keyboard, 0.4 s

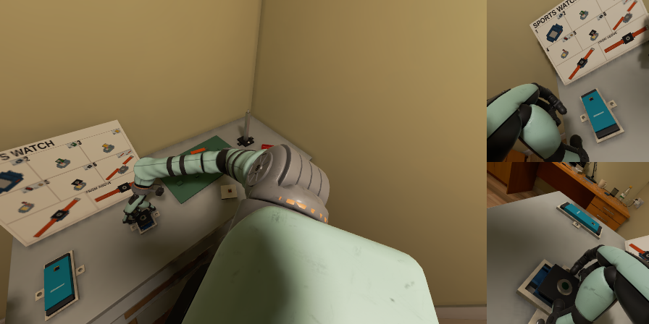R -342 615 258, 17 97 -16, -78 3 -63, 27, tips 13 13 91, 13 66 92, 5 38 53. L -464 468 -41, 15 97 19, 77 0 -63, 22, tips 13 -15 91, 13 -63 92, 5 -37 62. Base. Head -67 46. Camera 1440, 4 74 68, 100 -6 0

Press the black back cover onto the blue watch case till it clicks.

R> f4 x15
